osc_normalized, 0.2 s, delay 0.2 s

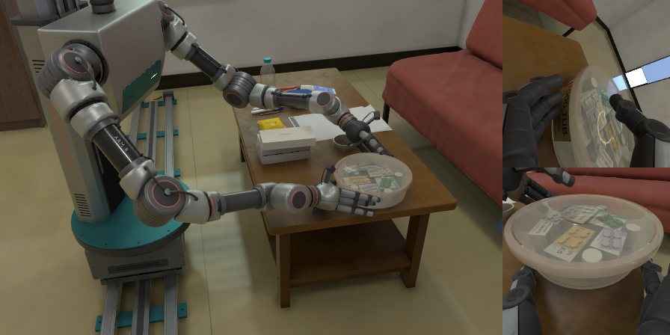R 753 -44 437, 66 68 -32, 74 -67 8, 126, tips 0 -77 144, 23 103 129, 0 76 146, -23 100 131. L 837 116 478, 70 -63 -32, -21 -62 76, 61, tips 0 40 145, 23 -38 147, 0 -38 147, -23 -41 147. Base. Camera 763 -1158 1226, -22 81 -54, 97 24 -5

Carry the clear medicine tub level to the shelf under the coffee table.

[0.002, 0.004, 0.001, 0.000, 0.000, 0.000, -0.95, 0.000, 0.000, 0.000, 0.000, 0.000, 0.000, 0.000, -0.009, 0.007, 0.000, 0.000, 0.000, 0.005, -0.003, -0.003, 0.000, 0.000, 0.000, 0.03, 0.000, 0.000, 0.000, 0.000, 0.000, 0.000, 0.000, 0.000, 0.000, 0.000, 0.012, 0.000, 0.000, 0.000, 0.000]
